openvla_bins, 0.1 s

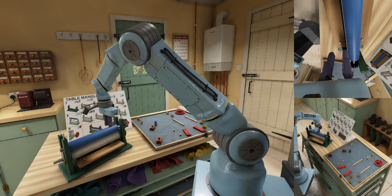R -199 126 687, 5 98 21, -77 -10 64, 21. Base. Camera 1291, -6 -98 -21

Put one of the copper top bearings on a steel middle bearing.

146 130 126 128 124 127 75 128 128 128
